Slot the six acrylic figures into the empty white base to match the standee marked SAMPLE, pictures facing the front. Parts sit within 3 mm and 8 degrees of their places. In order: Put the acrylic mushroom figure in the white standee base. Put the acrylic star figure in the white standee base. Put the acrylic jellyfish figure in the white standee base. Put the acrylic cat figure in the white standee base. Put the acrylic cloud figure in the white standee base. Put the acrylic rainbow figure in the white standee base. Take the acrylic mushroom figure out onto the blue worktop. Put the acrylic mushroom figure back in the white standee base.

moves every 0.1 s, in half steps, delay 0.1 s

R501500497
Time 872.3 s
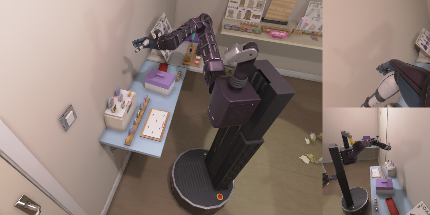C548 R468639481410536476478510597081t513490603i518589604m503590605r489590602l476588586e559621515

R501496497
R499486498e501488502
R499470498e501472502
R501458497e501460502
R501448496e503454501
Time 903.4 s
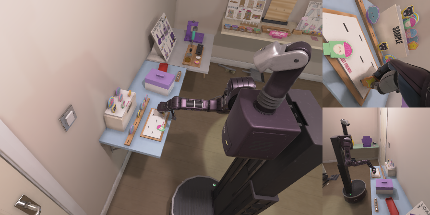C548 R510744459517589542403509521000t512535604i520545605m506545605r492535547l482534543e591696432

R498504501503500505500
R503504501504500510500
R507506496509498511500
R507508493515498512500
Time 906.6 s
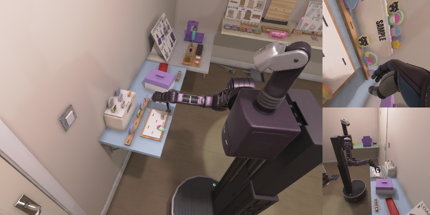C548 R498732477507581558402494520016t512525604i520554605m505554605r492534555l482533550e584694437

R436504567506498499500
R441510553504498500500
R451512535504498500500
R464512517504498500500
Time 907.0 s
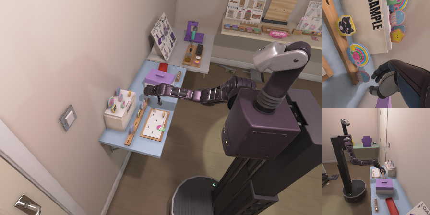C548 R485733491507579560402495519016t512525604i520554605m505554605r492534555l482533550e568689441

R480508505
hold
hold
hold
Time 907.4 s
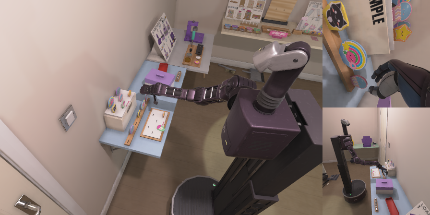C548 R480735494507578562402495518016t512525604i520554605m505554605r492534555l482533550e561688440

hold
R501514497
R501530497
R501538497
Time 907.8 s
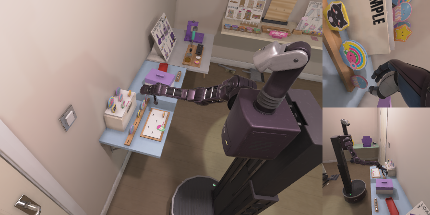C548 R480736494507578562402495518016t512525604i520554605m505554605r492534555l482533550e561688440

R501536497t500504500i500495500m500495500
R501530497
R501520497t500504500i500495500m500495500
R502510499t500504500i500495500m500495500
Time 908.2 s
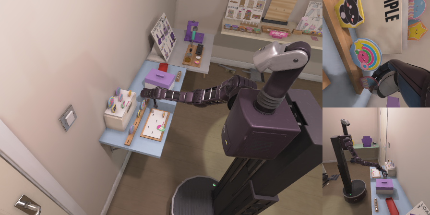C548 R480743494507578562402495518010t512528604i520550605m506550605r492534555l482533550e558689437

Rt500504500i500495500m500495500
Rt500504500i500494500m500495500
Rt500501500i499497500m500499500
Rt502514494i498493496m499494496r500500499l500500499
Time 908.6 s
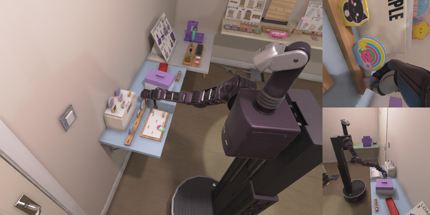C548 R480745494507578562402495518002t512531605i521546606m506546606r492534555l482533550e557689437

Rt504527486i496487493m499488492r500500497l500500498
Rt506535479i495483490m498484490
Rt506533480r500500498l501500498
Rr500500498l501501498
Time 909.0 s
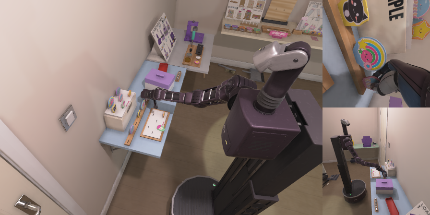C548 R480745494507578562402495518000t512533604i520544605m502544604r492534553l482533548e557689437

R502496499t505532481m499484490r500500498
Rr500500498l500500498
hold
Rr499500498l500500498
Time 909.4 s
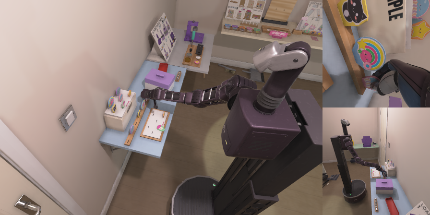C548 R480745494507578562402495518000t513534603i521544605m505544605r492534551l483534546e558689437

hold
hold
R502484496i494482490r500501498l500501499
R503470493
R514454480
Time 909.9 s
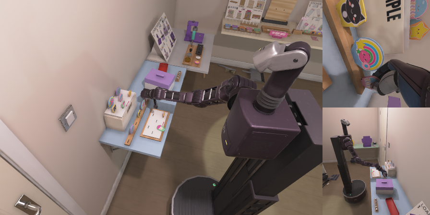C548 R480744494507578562402495518000t513534603i521544605m505544605r491534548l482534544e558689437

R523444460
R530448430499500498500
R534460409495502496500e553518491
R534474395491502494500
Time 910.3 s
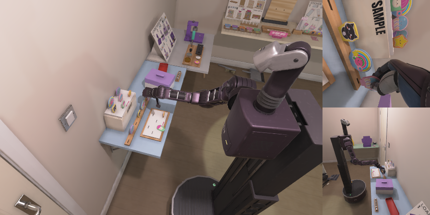C548 R485733484507579561402495518000t513534603i521544605m505544605r492535547l482535543e568691439

R532488391490502492500
R533502389489500490500
R531512394489500490500
R529524410488502491500
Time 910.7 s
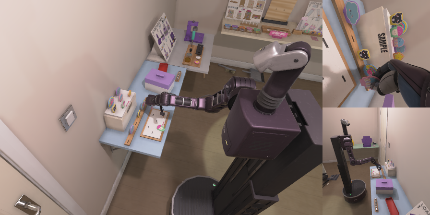C548 R491731462512582556402502518000t513534603i521544605m505544605r492535547l482535543e575696433

R526534428488502491500
R518536454490502492500
R510530475494500494500
R505518490
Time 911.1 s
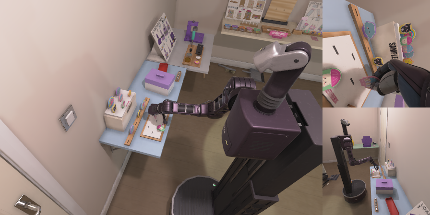C548 R496737450516585550402508519000t513534603i521544605m505544605r492535547l482535543e578700427

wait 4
R499500498
hold
R499500498
hold
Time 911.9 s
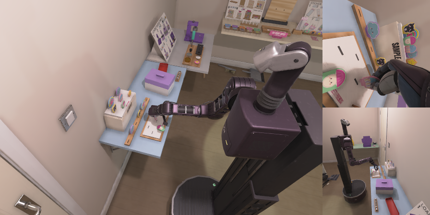C548 R497739449517585549402509518000t513534603i521544605m505544605r492535547l482535543e579700426

hold
R501502497t504531481r500501500l500500499
R502506496498502501500
R504508495499502503500
R504508495
R504508495499500503500
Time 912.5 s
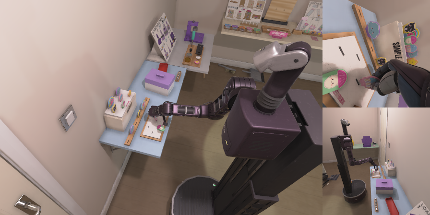C548 R497741449517586548402509519000t512534603i521544605m505544605r492535547l482535543e579701425

R502508496
R500508500
R498506501
R497504502501500502500
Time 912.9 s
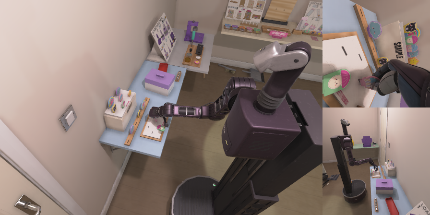C548 R497742448516586548402508519000t512534603i521544605m505544605r492535547l482535543e580701425

R500502500501500506500
R504502500504500510500
R509506495510500513500
R508508490516500511500
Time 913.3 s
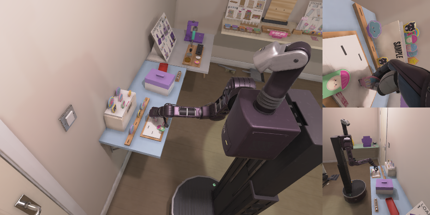C548 R497743449513586549402504519000t512534603i521544605m505544605r492535547l482535543e581701424

R506508487518498510500
R504510488519498507500
R503510489515500505500
hold
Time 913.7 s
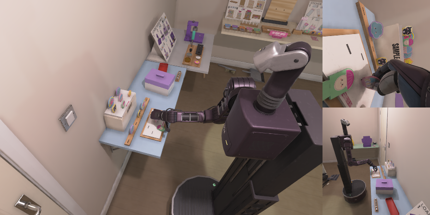C548 R498745448507581559402495518000t512534603i521544605m505544605r492535547l482535543e585703420

R501502497503500501500
hold
hold
Rt503526486i495485492m499487492
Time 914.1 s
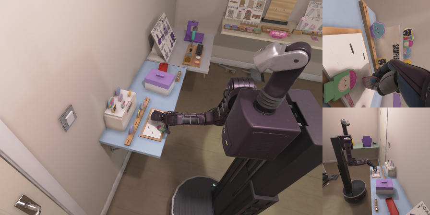C548 R498746447506579562402493518000t512534603i521544605m505544605r492535547l482535543e585703418

Rt501510496i498494497m500495497
Rt500499500i500501500m500501500
Rt500497500i500503500m500503500
R499498498t500496500i500505500m500505500
Rt500493500i501508500m500508500r500499503l501498502
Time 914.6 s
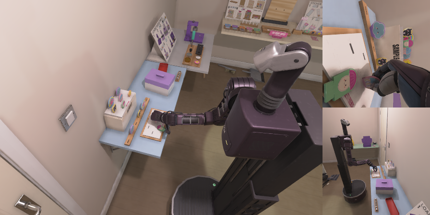C548 R498746447506579562402493518002t512531604i521546605m505546605r492535547l482535543e585703418

Ri499507500m500506500l500499504
Rt500497500i499504500r500498504
Rt500499501r500499505l500500502
Rl500500501
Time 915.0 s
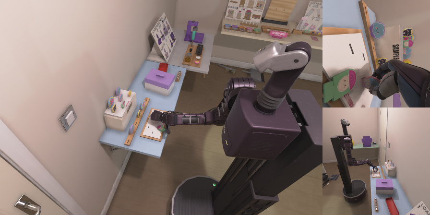C548 R498745447506579562402493518016t512525604i520554605m505553605r492534551l482533546e585703418

R502498499l500500501
R502486499r500500501l500500501
R499470498r500500501l500500501
R493452500l500500501
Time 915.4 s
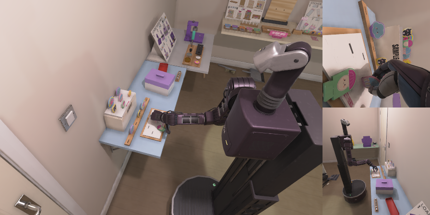C548 R499744447506579562402493518016t512525605i520554605m505554605r492533555l482533547e586703418

R483440503l501499503
R459446513
R429460522497500499500l501500501e429488525
R412482528
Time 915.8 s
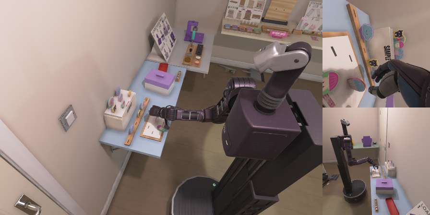C548 R495734449506579562402493518016t512525605i520554605m505554605r492533555l482532550e582702421

R407496529496500500500
R420508523496498500500
R433512517495498499500
R453514512
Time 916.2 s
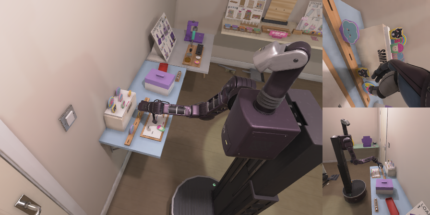C548 R477733454506580559402494519016t512525605i520554605m505554605r492533555l482533550e565699424

R471510506
R487506501498500501500
R495502499
hold
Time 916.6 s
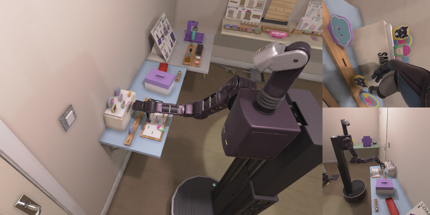C548 R470735456507581558402495518016t512525605i520554605m505554605r492533555l482533550e557697423

hold
hold
R502514499
R502528499500498500500
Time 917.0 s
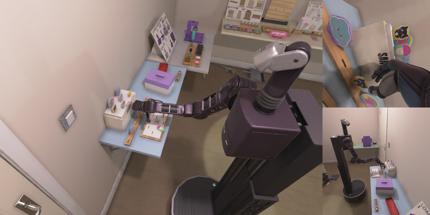C548 R470735456506582557402495518016t512525605i520554605m505554605r492533555l482533550e557697423

R502536499
R502536499t500506500i500496500m500496500
R501530497
R499520498t500506500i500495500m500496500
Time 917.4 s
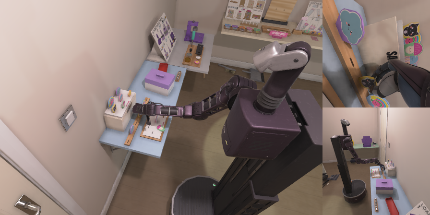C548 R470743457506582557402495518012t512528605i520552605m505552605r492533555l482533550e557697422

Rt500506500i500495500m500496500
R501502497t500505500i500495500m500496500
Rt500505500i500495500m500496500
Rt500503499i499499500m500499500
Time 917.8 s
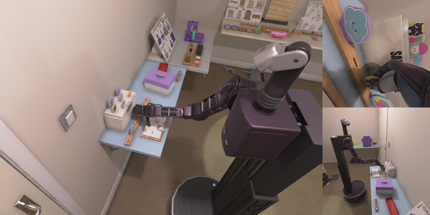C548 R470745457506582557402495518002t512533605i521547606m505547605r492533555l482533550e556698421

Rt502517493i498493497m500494497r500501499l500500499
Rt504529484i496487493m499488493r500500498l500500498
Rt506536477i496482490m498483489r500500497
R502492499t506534478i496481490l500500498
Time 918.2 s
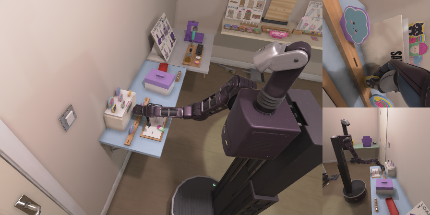C548 R470745457506582557402495518000t512536604i519547605m505547605r492534554l482533548e556698421

R502478499t506533479r500500498l501500498
R510464489r500500498
R523454472i495482491r500500498l500500498
R537456449
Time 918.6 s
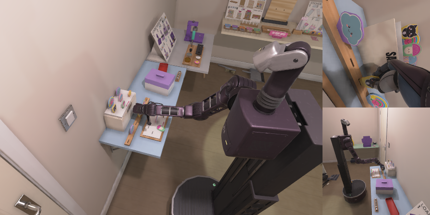C548 R471740455506582557402495517000t513536604i521546605m506547605r492533551l483533546e557698422

R549464428498500497500r500500498l500500498
R554478413493502493500
R555490406489502490500
R552504412485502488500r500501499l500501499
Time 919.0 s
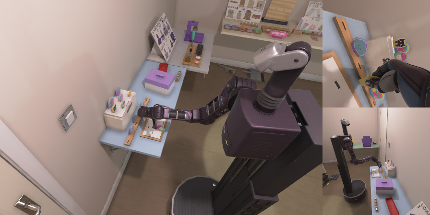C548 R481734441508583555402498518000t512536604i521545605m507547605r492533549l482533544e566702418

R546518425485502488500
R537526445487502489500
R524526467489500490500m497482489r499501499l500501499
R514520484491500494500
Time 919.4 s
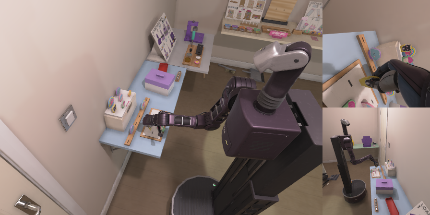C548 R490737427515587546402507519000t512536604i521545605m507547605r492534548l482534543e572705411

hold
R501502497
Rt506533479r500501499
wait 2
R501504497501504502500
